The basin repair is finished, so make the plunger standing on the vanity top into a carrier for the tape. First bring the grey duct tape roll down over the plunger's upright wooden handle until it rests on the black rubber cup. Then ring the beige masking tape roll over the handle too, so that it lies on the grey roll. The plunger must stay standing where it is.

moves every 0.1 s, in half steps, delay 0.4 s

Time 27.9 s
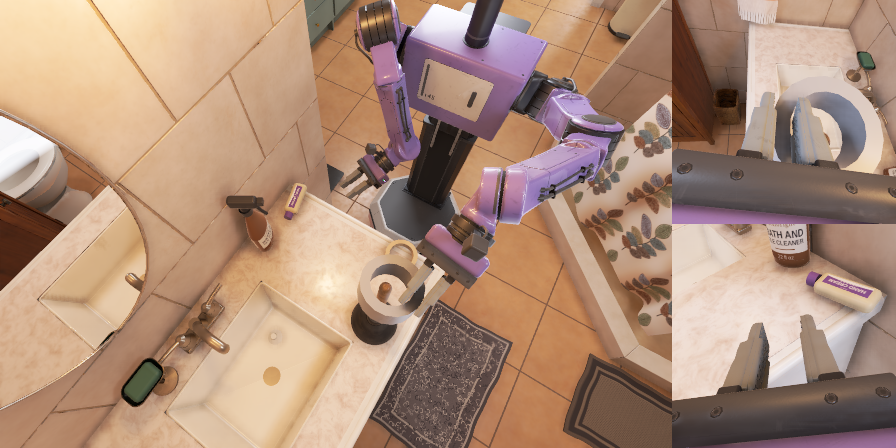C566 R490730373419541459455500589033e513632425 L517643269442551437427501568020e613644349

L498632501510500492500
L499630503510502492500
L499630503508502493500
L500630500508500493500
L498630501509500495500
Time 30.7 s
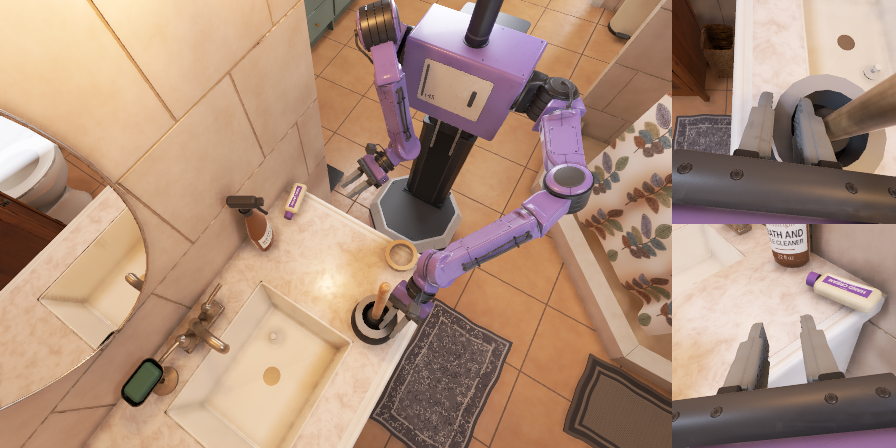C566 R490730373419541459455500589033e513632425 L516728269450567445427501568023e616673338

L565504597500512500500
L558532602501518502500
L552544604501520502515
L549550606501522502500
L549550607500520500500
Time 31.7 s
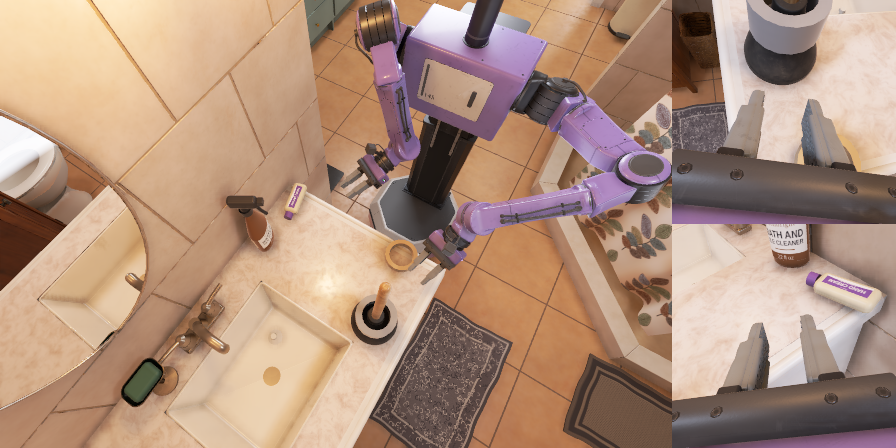C566 R490730373419541459455500589033e513632425 L539728307440566455440501580038e651668341

L508510521500504500500
hold
hold
hold
L490514495
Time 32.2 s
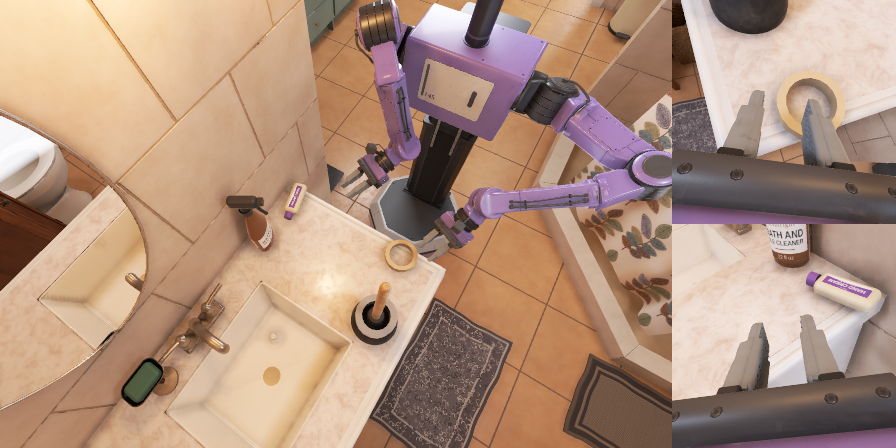C566 R491730373419541459455500589033e513632425 L547735324435565462450500586038e662673345

L476530488
L463548482
L455556478500500500496
L461554481
L470546484
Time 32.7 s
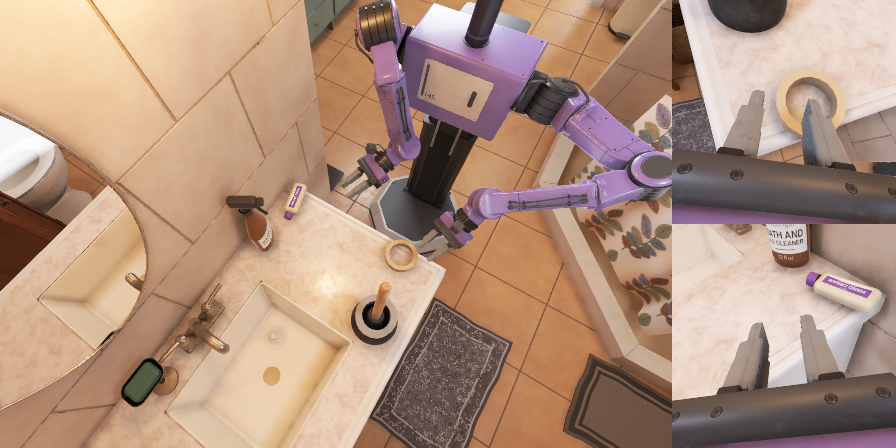C566 R491730373419541459455500589033e513632425 L546737323434565462450500587038e662673345

L478536487
L483530489
L489518493
L495508498500500500497
hold
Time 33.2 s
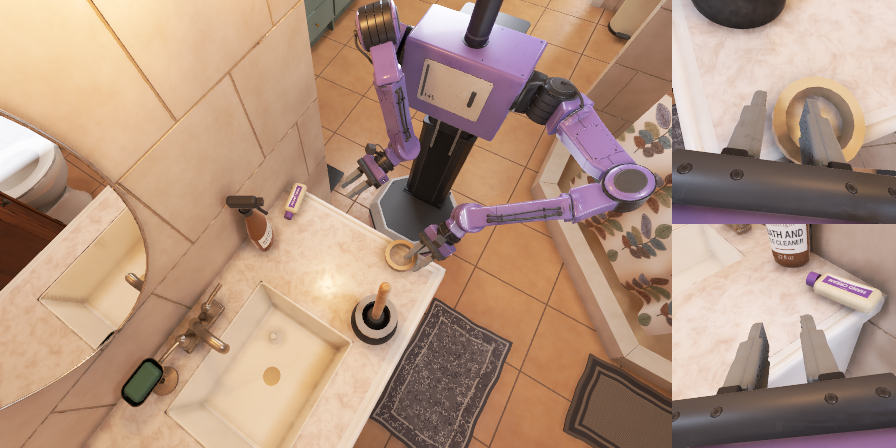C566 R490731373419541459455500589033e513632425 L537749319435566463450500587034e651677340

hold
hold
hold
hold
L500500500500500500469
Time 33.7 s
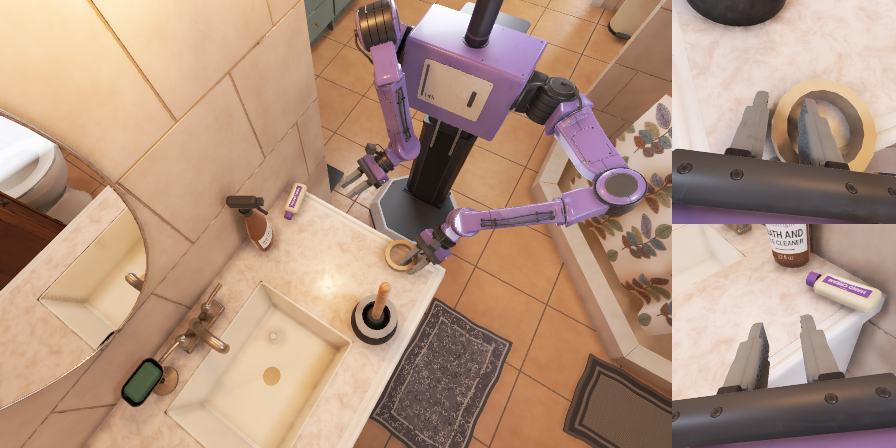C566 R490730373419541459455500589033e513632425 L535752318435566463450500587031e647679339

hold
hold
hold
L500486500
L500460500
L499426496e517466506
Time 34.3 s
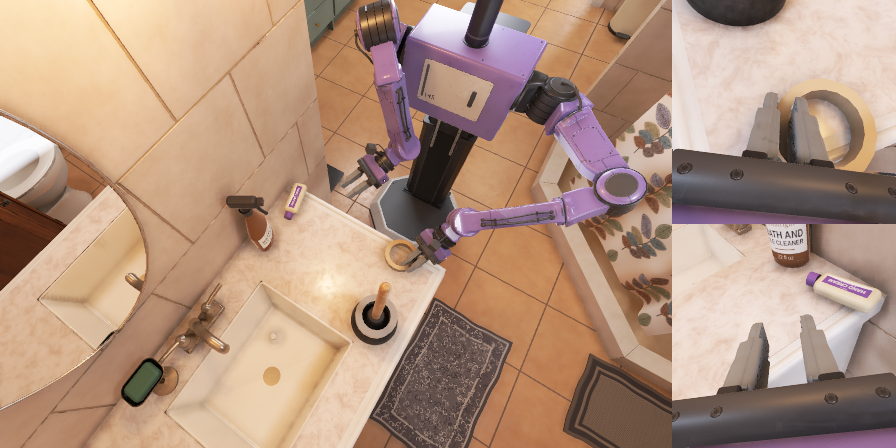C566 R490730373419541459455500589033e513632425 L536752318435566463450500587014e647679339

L497398493500498500500
L494382485500494500500
L490378478500492500500
L487378473500492500500
L487378471500490500500
L486376469500490500500
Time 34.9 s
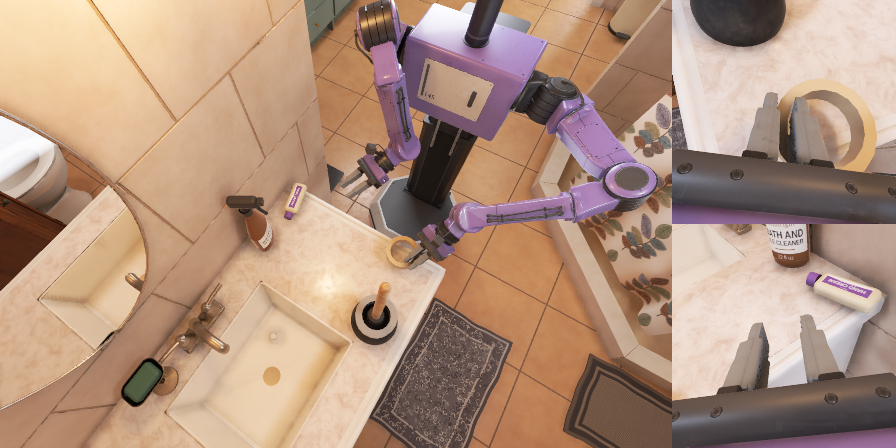C566 R490730373419541459455500589033e513632425 L535740317435566462450500587014e650674340

L487378471500490500500
L486378469500490500500
L488378468500490500500
L488378468500490500500
L489378470500488500500
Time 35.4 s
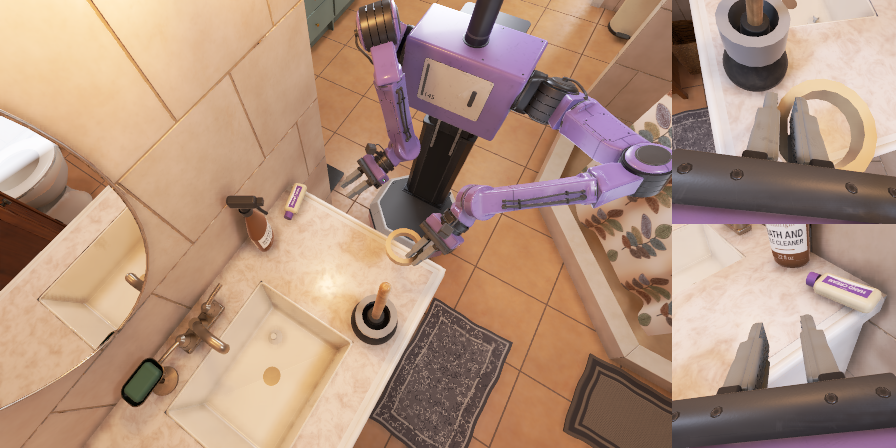C566 R490730373419541459455500589033e513632425 L533712311437566458444500583014e650661342

L487378471500488500500
L487378471498490501500
L487378471498490501500
L487378471500490500500
L487378471500490500500
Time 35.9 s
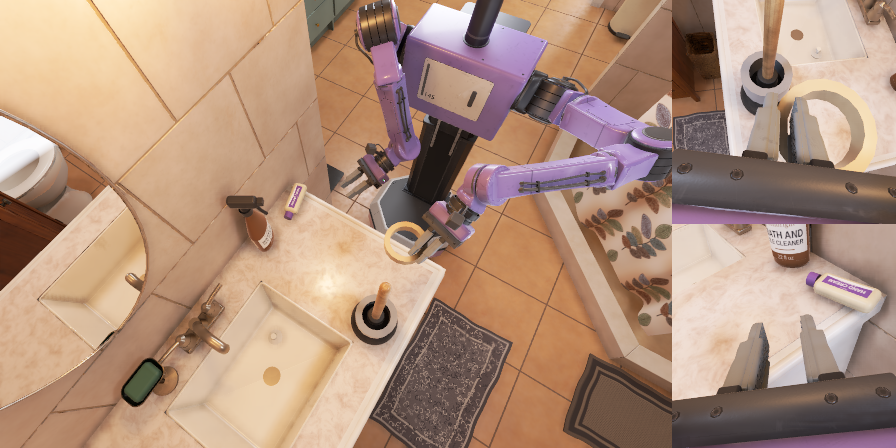C566 R490730373419541459455500589033e514632425 L530687304441566454438500579014e645650345

L486378469500490500500
L489388472498490501500
L491406478498492501500
L494434485498494501500
L497464493
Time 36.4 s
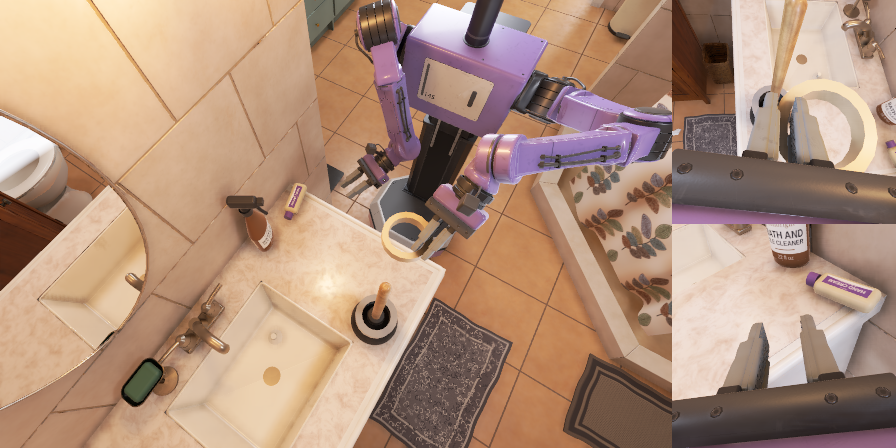C566 R490730373419541459455500589033e513632425 L527655297445566449431500573014e634640349

hold
hold
hold
L490500474495500504500
L479500446492500507500
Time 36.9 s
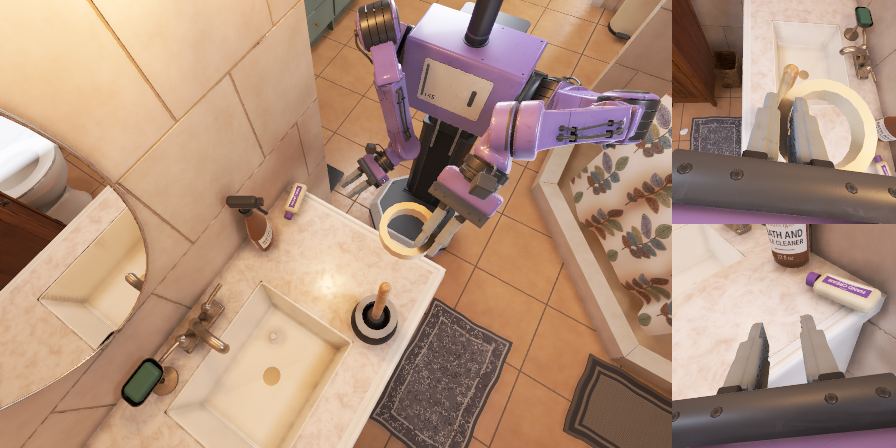C566 R490730373419541459455500589033e513632425 L525636292448566445427500569014e623634354

L472500425491500510500
L469500420489500511500
L472504421489498511500
L475510428489498511500
L481524450491500510500
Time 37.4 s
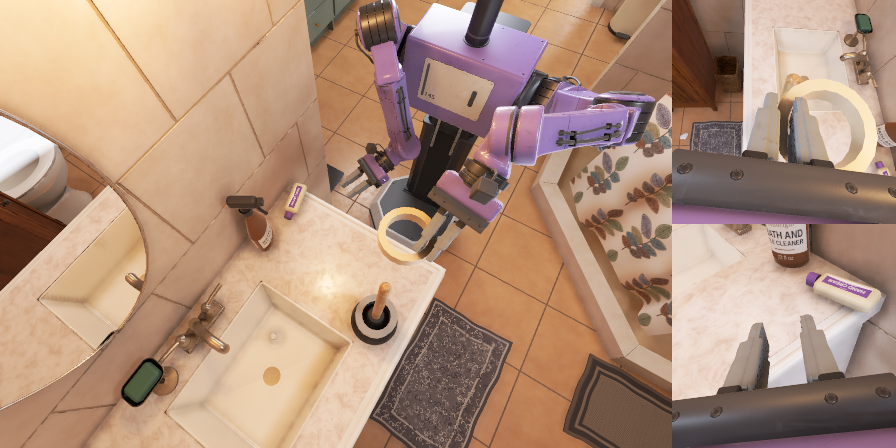C566 R491730374419541458455500589033e513632425 L523636288447564444427500569014e620635354

L488540468
L494556485
L500568494500500500500
L499588498503500497500
L498608501506500493500
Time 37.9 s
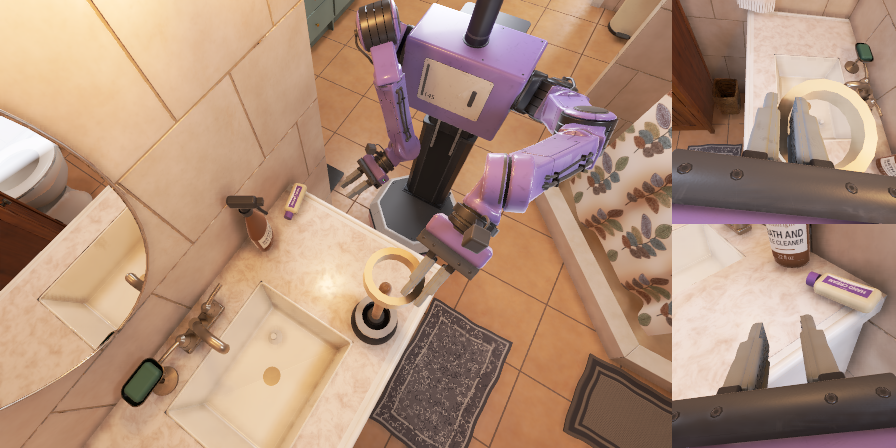C566 R490730373419541459455500589033e513632425 L517638271443556439427500568014e609642352

L496624501508500493500
L498630501508500493500
L498630501508500493500
L499628503509500495500
L499628503509500495500
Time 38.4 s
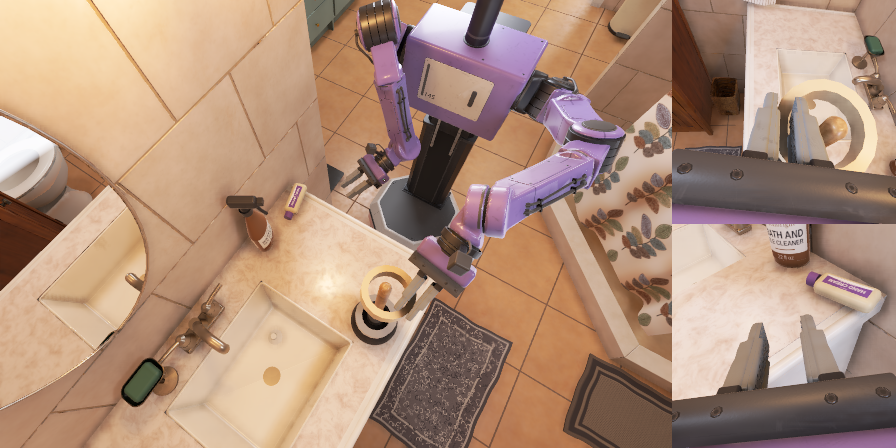C566 R491730373419541458455500589033e513632425 L516656269443556440427500569014e615647346

L499628503508500493500
L496628501506500493500
L496626501505500496500
L497618503
L500606504502500499500
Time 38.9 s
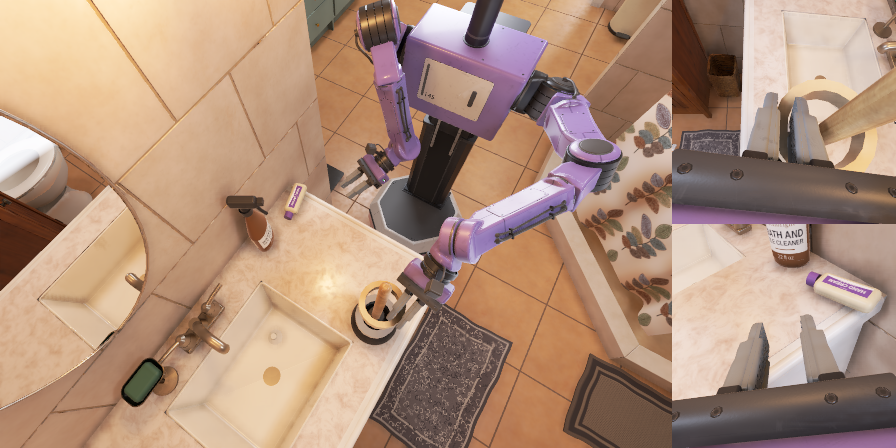C566 R490730373419541459455500589033e513632425 L516683269446562443427500568014e618656342

L499580503
L499554503
L500524500
L501510502
hold
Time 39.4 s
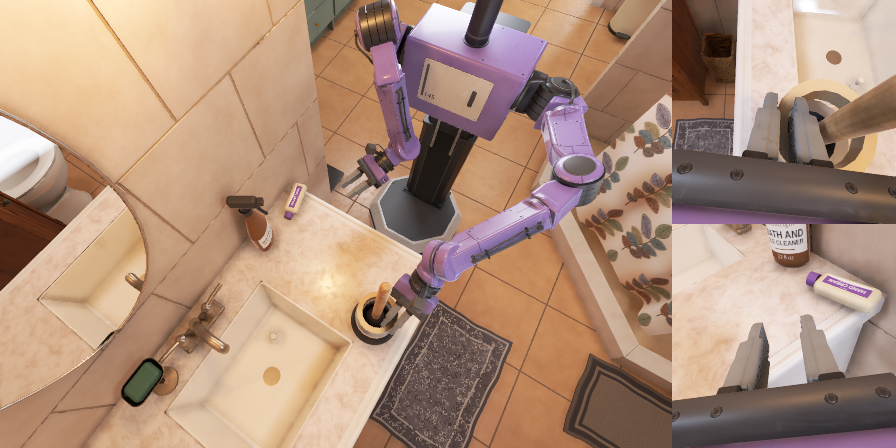C566 R490730373419541459455500589033e513632425 L515715269449566446427499568014e616667339

hold
hold
L500500500499500498510
L500500500499500498505
L501496502
L507478508
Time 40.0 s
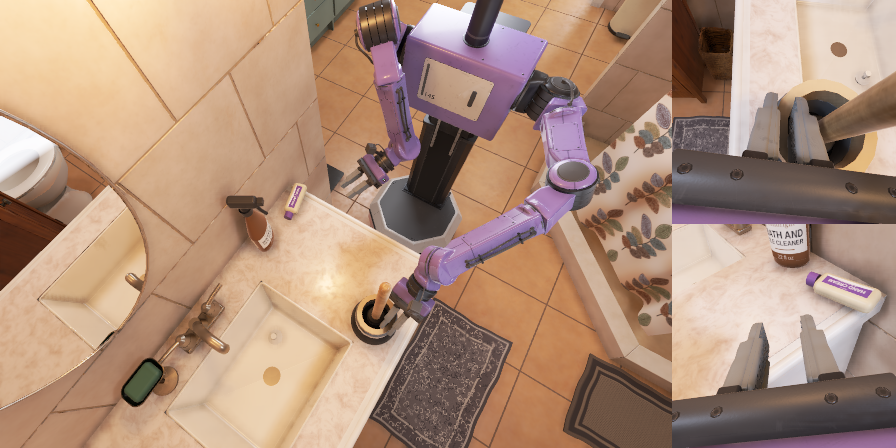C566 R490730373419541459455500589033e513632425 L515722270449566446427499568014e616670339

L517458517
L532440533
L546430547
L559428555
L569432557
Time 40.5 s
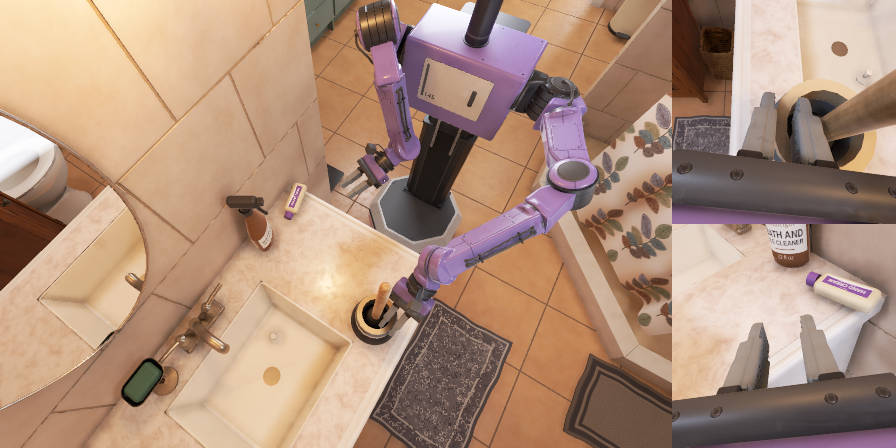C566 R490731373419541459455500589033e513632425 L515721270449567446427500568019e616669339

L574436553
L574440549500500500540
L565448542502500499540
L551460532502500499540
L529476519502500499540
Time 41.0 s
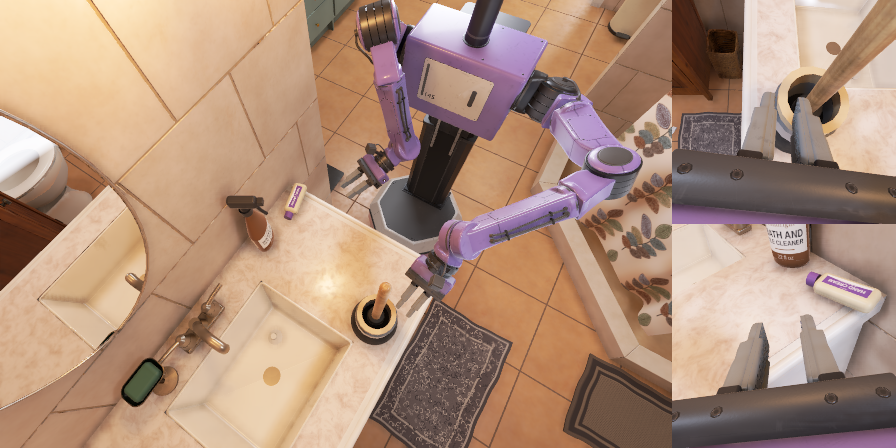C566 R490730373419541459455500589033e513632425 L526706280449566445427500568019e632659340

L512490508502500499533
hold
hold
hold
hold
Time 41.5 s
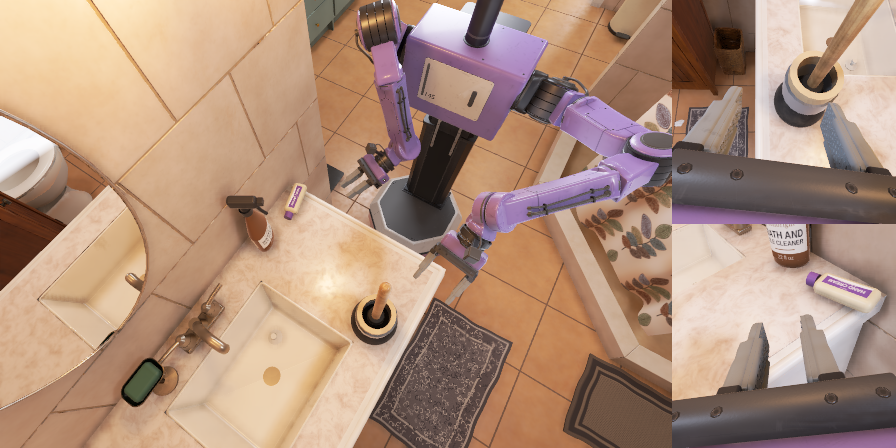C566 R491730373419541459455500589033e513632425 L540694289449566445427500568091e648654344

hold
hold
L498500501
hold
hold
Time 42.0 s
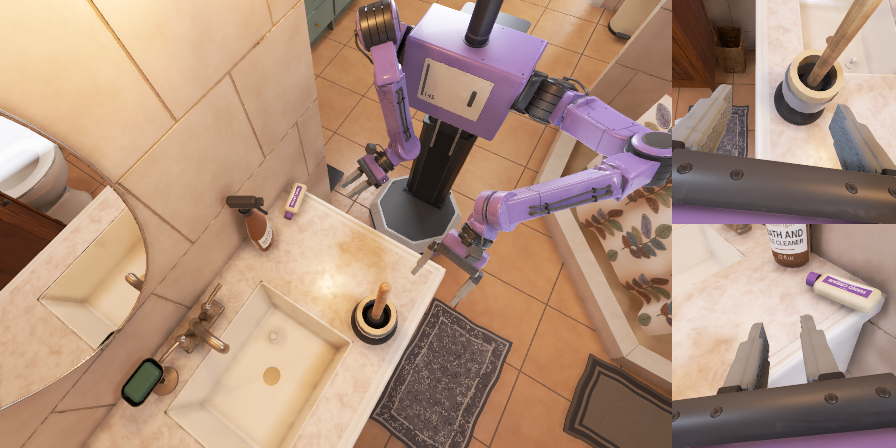C566 R490730373419541459455500589033e513632425 L540694289449567446427500568094e648654344

hold
hold
hold
L500500500
hold
hold
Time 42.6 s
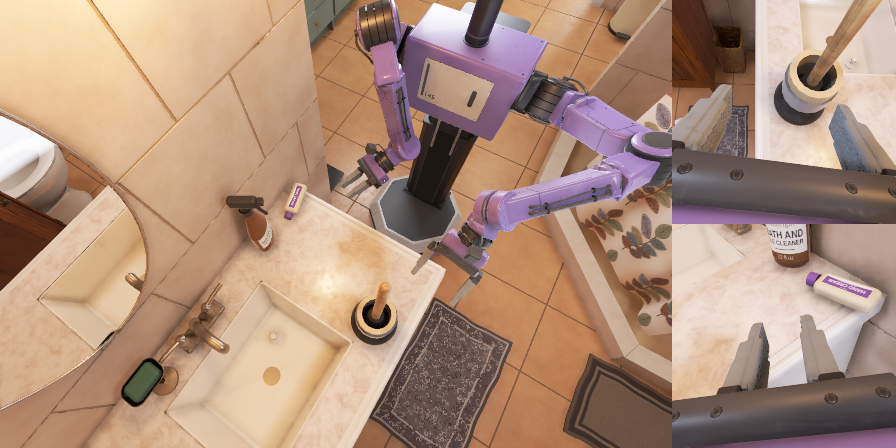C566 R490730373419541459455500589033e513632425 L540694289449567446427500568094e648654344

hold
hold
hold
hold
hold
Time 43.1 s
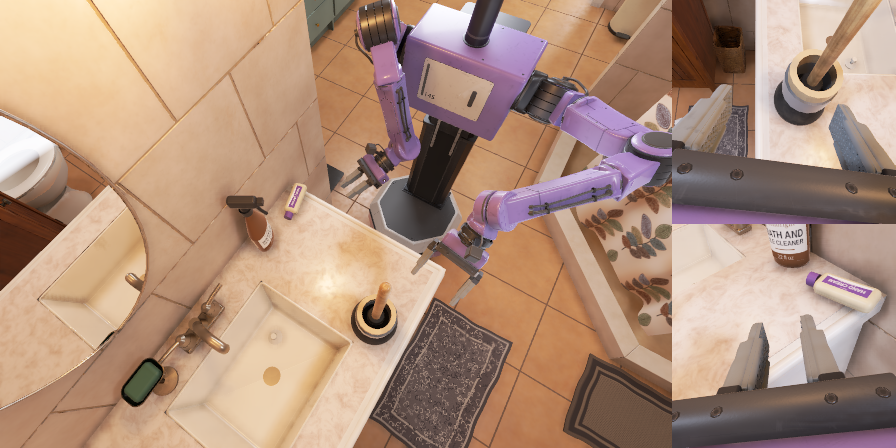C566 R490730373419541459455500589033e513632425 L540694289449567446427500568094e648654344

done
